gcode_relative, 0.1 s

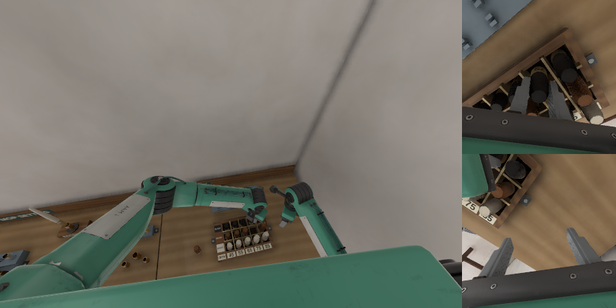R 387 -288 157, 0 0 -100, 82 -58 0, 80. L 419 -149 81, 0 0 -100, -64 -77 0, 26. Base. Head -6 47. Camera 134 -11 881, 68 -7 -73, -11 -99 0

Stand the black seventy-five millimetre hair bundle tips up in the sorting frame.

T2 G91 G1 X-0.1 Y0.1 Z-4.7 A-0.2 B-0.1 C0.0 S0.0
